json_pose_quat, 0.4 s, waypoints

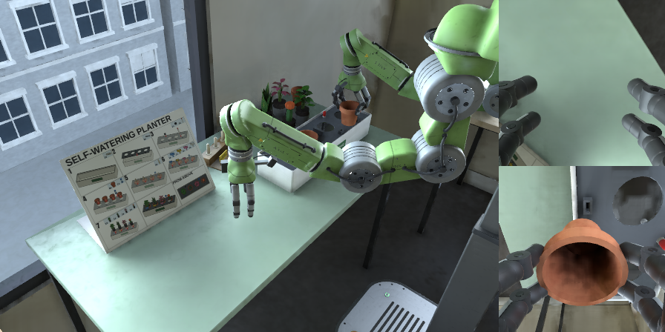R 488 -194 995, -2 -18 -98, 100 0 -2, 61, tips 19 -38 146, 18 39 146, -18 38 146, -18 -38 146. L 429 446 999, 0 0 -100, -76 65 0, 78, tips 18 47 146, 18 -47 147, -18 -47 147, -18 47 147. Base. Camera -139 1027 1744, 54 -58 -61, -73 -68 0
{"right": {"position": [0.488, -0.194, 0.995], "rotation": [0.058, 0.704, 0.704, -0.070], "gripper": 0.061, "thumb": [0.019, -0.038, 0.146], "index": [0.018, 0.039, 0.146], "middle": [-0.018, 0.038, 0.146], "ring": [-0.018, -0.038, 0.146]}, "left": {"position": [0.429, 0.446, 0.999], "rotation": [0.001, 0.417, -0.909, -0.001], "gripper": 0.078, "thumb": [0.018, 0.047, 0.146], "index": [0.018, -0.047, 0.147], "middle": [-0.018, -0.047, 0.147], "ring": [-0.018, 0.047, 0.147]}, "base": [0.000, 0.000, 0.000]}

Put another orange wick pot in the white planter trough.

{"right": {"position": [0.560, -0.165, 0.981], "rotation": [0.059, 0.704, 0.705, -0.057], "gripper": 0.046, "thumb": [0.018, -0.009, 0.138], "index": [0.018, -0.004, 0.131], "middle": [-0.018, -0.004, 0.132], "ring": [-0.018, 0.004, 0.131]}, "left": {"rotation": [0.004, 0.413, -0.911, 0.001], "middle": [-0.018, -0.046, 0.147]}}
